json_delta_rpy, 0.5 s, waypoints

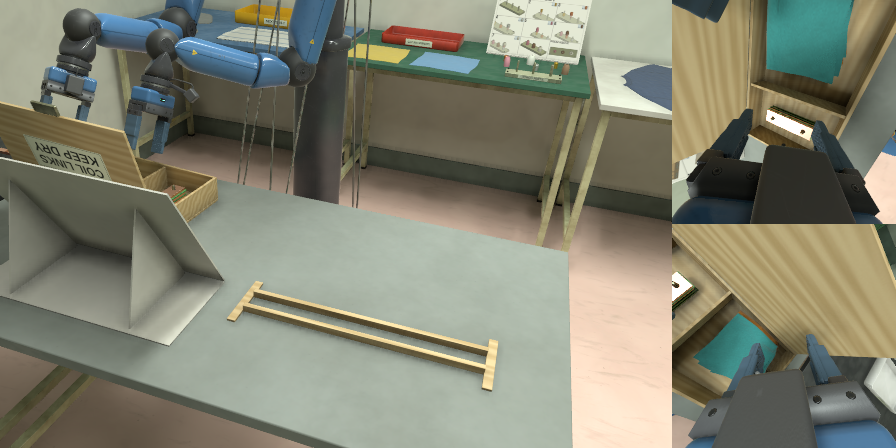R 681 -17 189, 48 18 -86, 87 -25 43, 62. L 542 76 142, 43 14 -89, -85 -28 -45, 85. Base. Camera 1169 1175 672, -66 -55 -51, -66 75 5

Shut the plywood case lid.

{"right": {"position": {"x": 24.3, "y": 72.6, "z": 107.6}, "rotation": {"roll": 19.8, "pitch": 11.6, "yaw": -35.7}, "grip": 0.89}, "left": {"position": {"x": -122.9, "y": 53.8, "z": 38.3}, "rotation": {"roll": -0.8, "pitch": 3.6, "yaw": 0.1}, "grip": 1.00}, "base": {"forward": -0.1, "left": 0.0, "turn_left": 0.0}}
